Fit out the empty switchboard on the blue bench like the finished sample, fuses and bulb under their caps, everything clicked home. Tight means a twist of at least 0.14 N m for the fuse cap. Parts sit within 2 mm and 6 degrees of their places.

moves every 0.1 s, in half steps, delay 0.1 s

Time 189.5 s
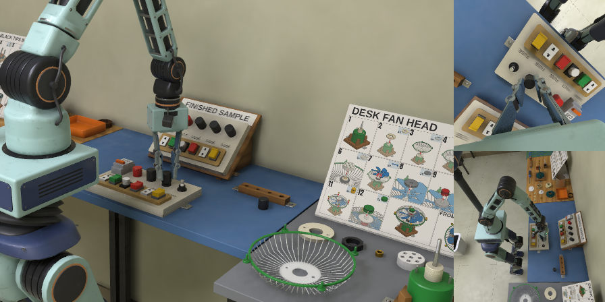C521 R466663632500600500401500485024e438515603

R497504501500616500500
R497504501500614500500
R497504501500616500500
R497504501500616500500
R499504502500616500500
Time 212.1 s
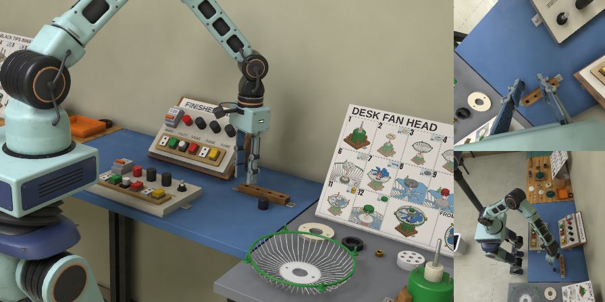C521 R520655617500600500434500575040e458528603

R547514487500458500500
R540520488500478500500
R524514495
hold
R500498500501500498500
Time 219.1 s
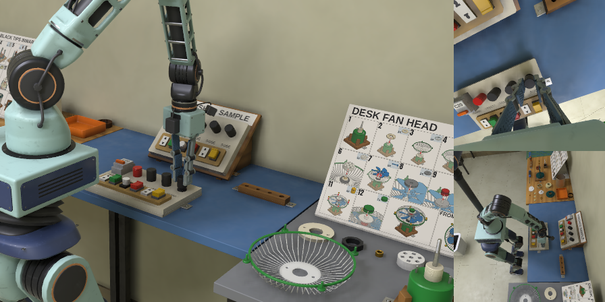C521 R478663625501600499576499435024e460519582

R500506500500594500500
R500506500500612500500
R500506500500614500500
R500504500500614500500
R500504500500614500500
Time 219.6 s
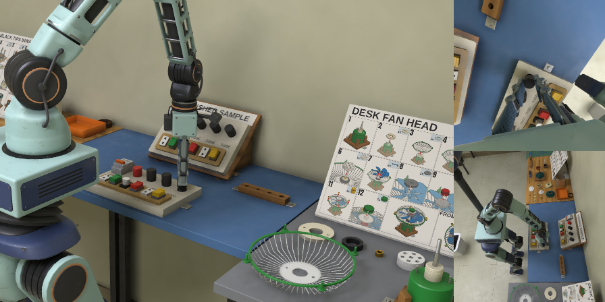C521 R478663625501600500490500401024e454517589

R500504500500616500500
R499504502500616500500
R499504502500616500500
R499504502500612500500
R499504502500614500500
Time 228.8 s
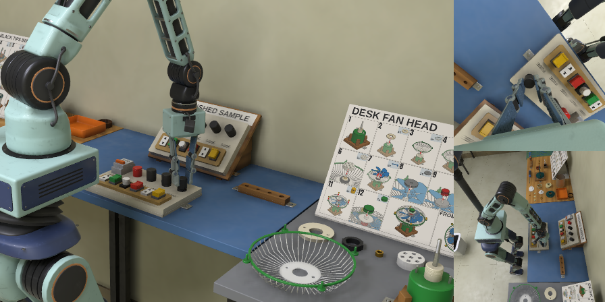C521 R477663625500600500404500472024e446516598

R500498500500612500500
R500498500500614500500
R500498500500616500500
R500498500500614500500
R500498500500612500500
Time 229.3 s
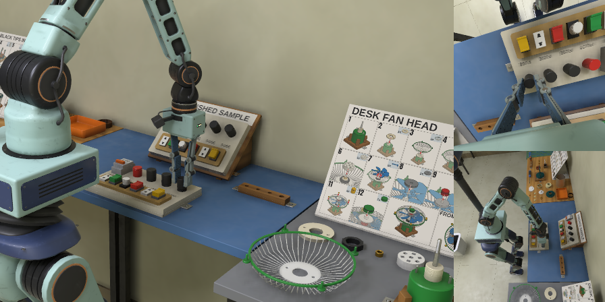C521 R477663625500600501430499571024e439517606

R500498500500614500500
R500498500500614500500
R500498500500614500500e463512537
R500498500500614500500
R500498500500616500500
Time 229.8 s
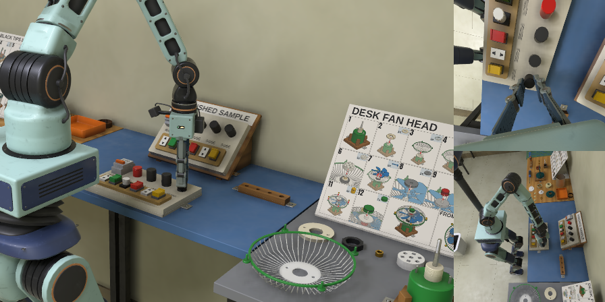C521 R477663626500600501529499596024e430520614

R500498500500616500500
R500498500498614499500
R500498500498612499500
R500498500500614500500
R500498500500614500500
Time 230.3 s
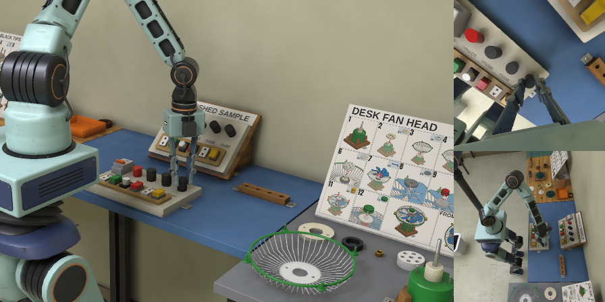C521 R477663626500600502598500519024e422525623

R500498500500616500500
R500498500500614500500
R500496500500614500500
R500496500500616500500
R500496500500614500500e470530526
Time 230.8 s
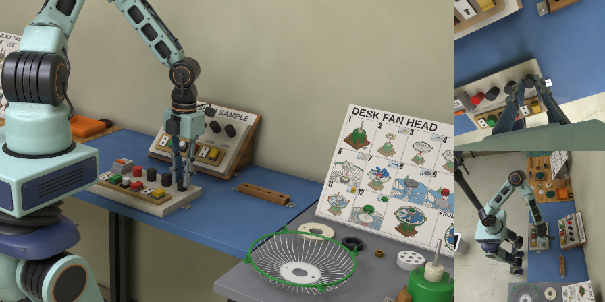C521 R477664626500600502563502422024e415532630

R500496500500614500500
R500496500500608500500
R499496502500568500500
R499496502500524500500
hold
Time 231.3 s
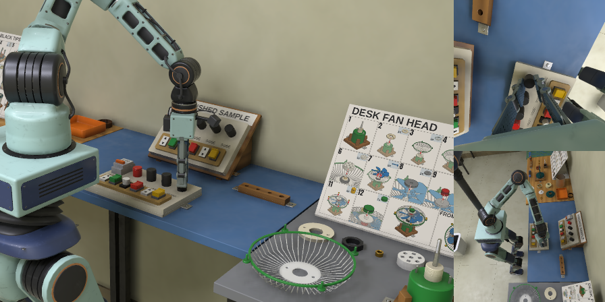C521 R477664626500600502495502400024e410538634

hold
R500496500500498500510
hold
hold
R498500499
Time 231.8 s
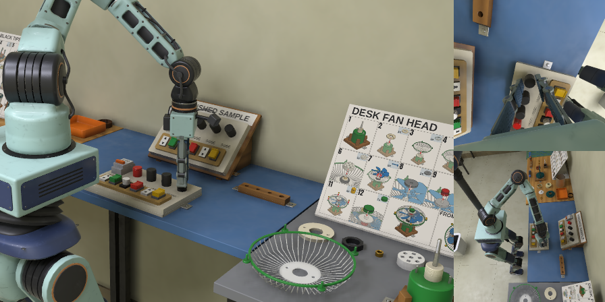C521 R477663627500600502495502400035e410537634

R498502499500492500500
R498502499500452500500
R501500498500410500500e517482485
R501498498500390500500
R500500500500386500500
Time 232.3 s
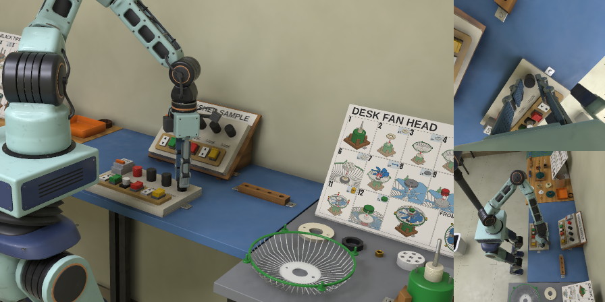C521 R477663626500600502549501413035e413534631

R500500500500384500500
R500500500500386500500
R498498499500386500500e523476477
R500498500500386500500
R500500500500384500500
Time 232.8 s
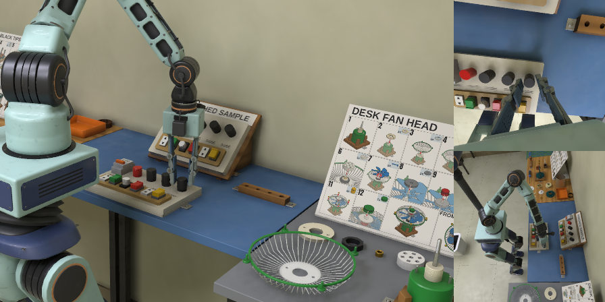C521 R476663626500600502600500502035e420526624

R500500500500384500500
R500500500500384500500
R500500500500384500500
R500500500500386500500
R500498500500386500500
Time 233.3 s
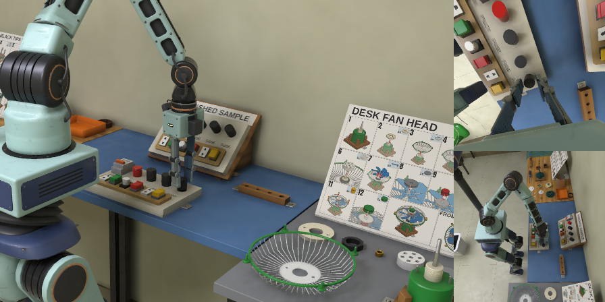C521 R477663626500600501545499589035e429521615

R500498500500386500500
R500500500500386500500e525490476
R500500500500386500500
R500500500498384499500
R501500498498384499500
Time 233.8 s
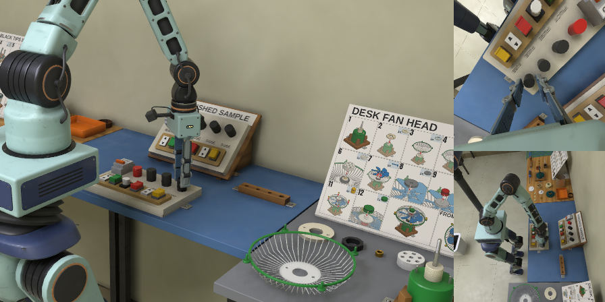C521 R477663626500600501442500582035e436517608

R502500501499386502500
R500500500499386502500
R500500500500386500500
R498500499500386500500
R500500500500386500500
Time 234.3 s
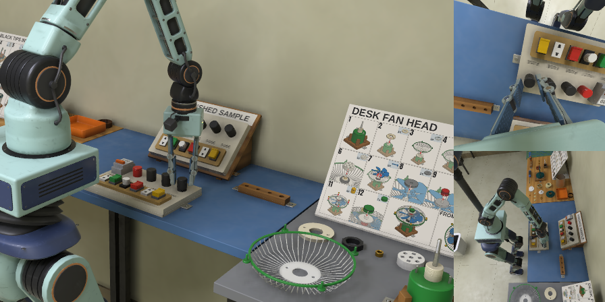C521 R477663625500600500401500487035e444516600

R500500500500386500500
R500500500500386500500
R500500500500386500500e522502474
R500500500500386500500
R500500500499386502500
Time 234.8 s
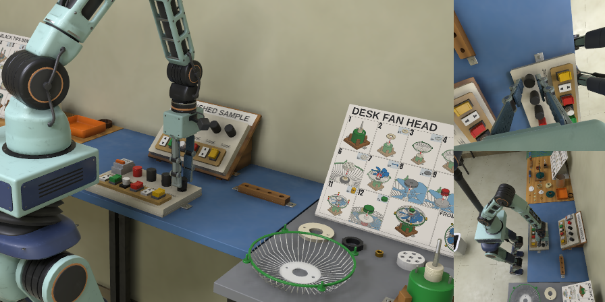C521 R477663625501600500464500407035e451516592

R500500500499386502500
R500500500500386500500
R500500500500394500500
R500500500500434500500
R500500500500478500500
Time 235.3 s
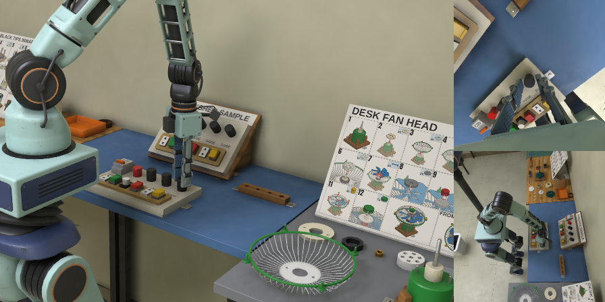C521 R478663625501600499554499416035e458518585

hold
hold
R500500500502500501465
hold
hold
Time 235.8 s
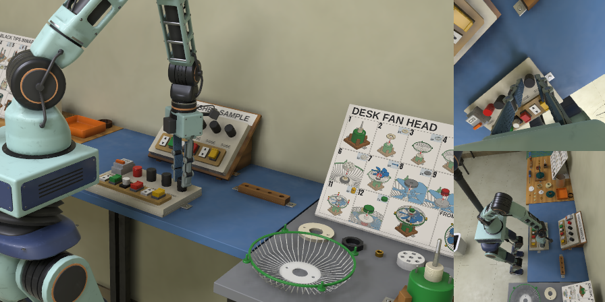C521 R477663625501600500555499417025e458518585

hold
hold
hold
R500500500500508500500
R500500500500548500500e483494521
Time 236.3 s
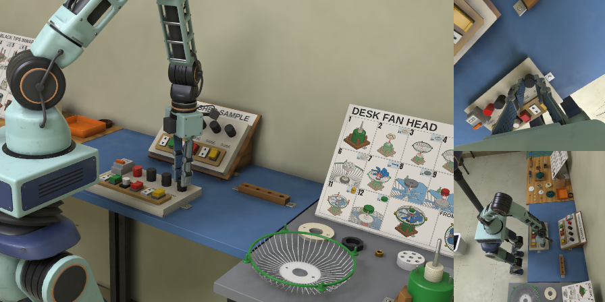C521 R477663625501600500553499415024e458518585

R500500500500590500500
R500500500498608499500
R500500500500610500500
R500500500500612500500
R499500502500612500500
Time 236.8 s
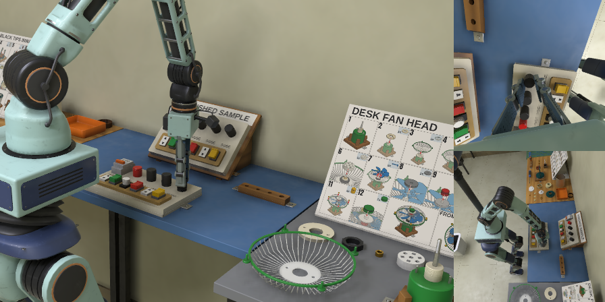C521 R477663625500600500461500408024e451516593

R499500502500610500500
R500500500500612500500
R500500500500612500500
R500498500500612500500
R500498500500610500500
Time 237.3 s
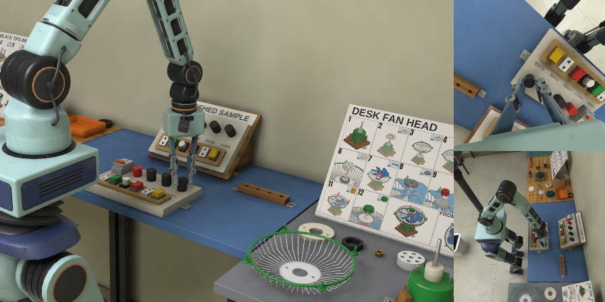C521 R477663625500600500401500488024e444516600

R500498500500612500500
R500498500500612500500
R500498500500610500500
R500498500500610500500
R500498500500610500500e467508532
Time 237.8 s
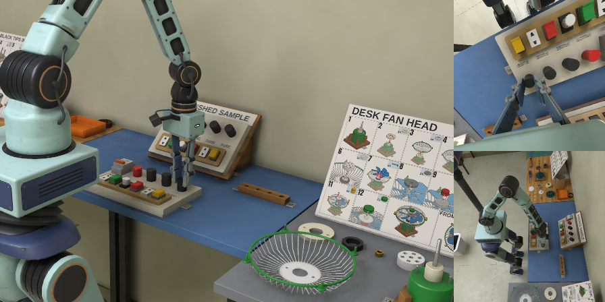C521 R477663625500600501440500580024e437517607

R500498500500612500500
R500498500500612500500
R500498500500612500500
R500498500500612500500
R500498500501612498500
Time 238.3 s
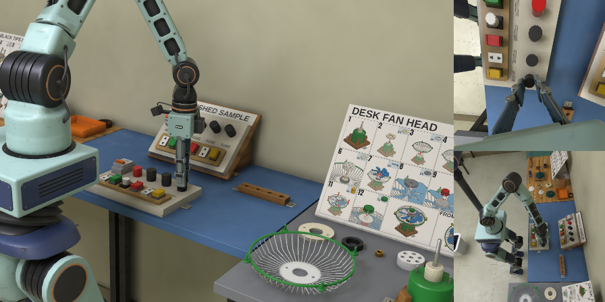C521 R477663626499600501540499592024e429521616

R500498500501612498500
R500498500500612500500
R500498500500612500500
R500498500500612500500
R498498499498614499500e463526532
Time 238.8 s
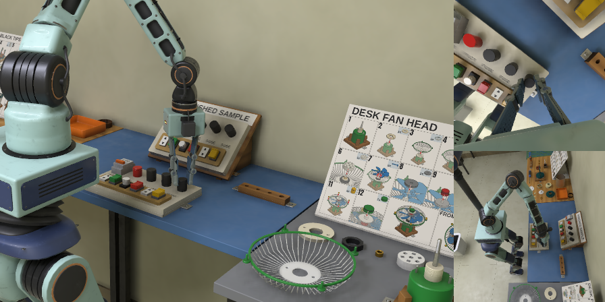C521 R477663626499600502599500512025e422526623

R498498499498612499500
R498500499500616500500
R498500499500614500500
R498500499500606500500e470528526
R498500499500568500500
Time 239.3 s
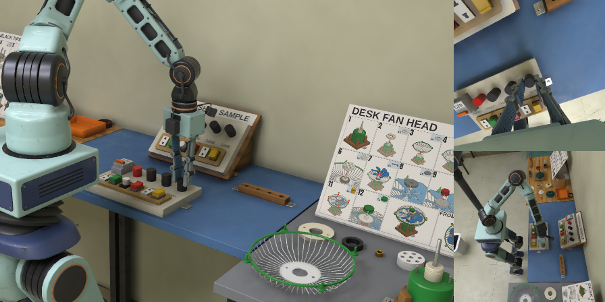C521 R477663626500600502562502422026e414533630

R498500499500528500500
hold
hold
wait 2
R500500500500500500517
hold
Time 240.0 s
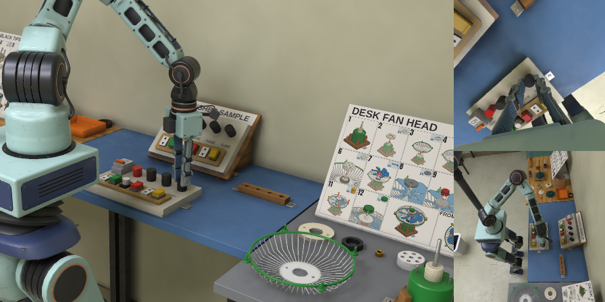C521 R477663626500600502552502415025e413534631

hold
hold
R500500500
hold
R500488500
R500464500
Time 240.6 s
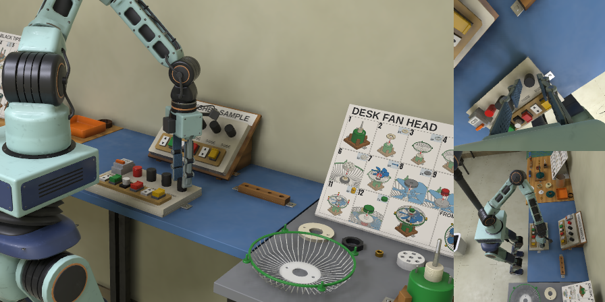C521 R476663626500600502552502415042e412533631

R498446499500486500500
R494440500500462500500
R488444502497444501500
R481448503497434501500
R472454504500432500500
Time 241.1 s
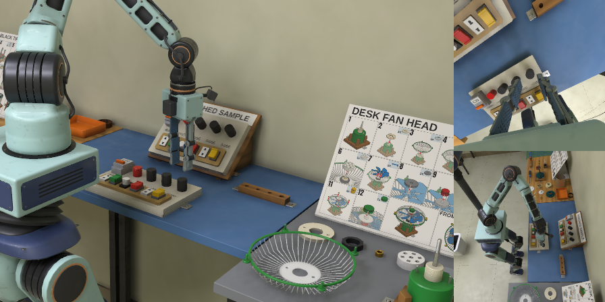C521 R475649626500600501576501435042e407522621

R469458502500432500500
R466462503500438500500
R465466505499450502500
R472474504499466502500
R488488502
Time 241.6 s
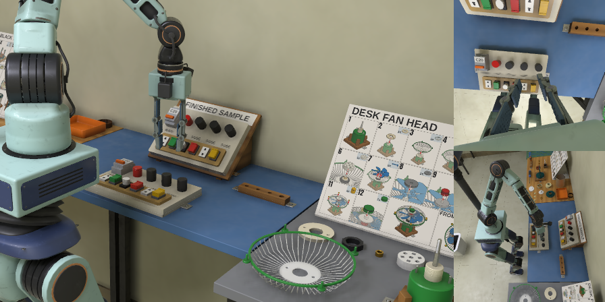C521 R466638627499600502599501485042e401511608

hold
R500502500500500500500
hold
R500500500
hold
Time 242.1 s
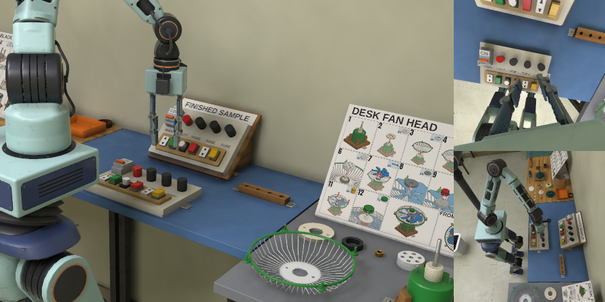C521 R465637627499600502599501488042e401510608

hold
hold
hold
hold
hold
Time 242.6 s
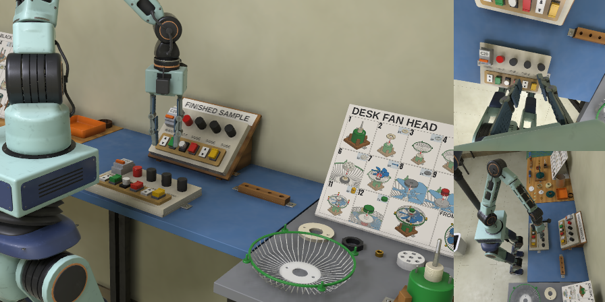C521 R465637627499600502599501488042e401511608

hold
hold
hold
hold
hold
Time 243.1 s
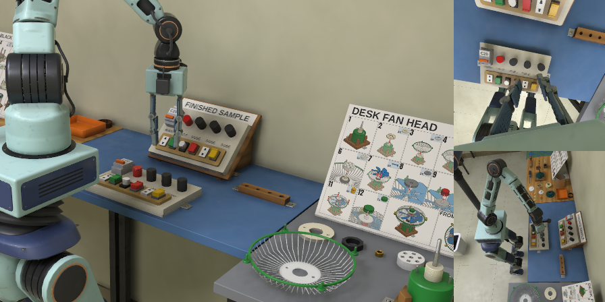C521 R465637627499600502599501488042e401511608

done
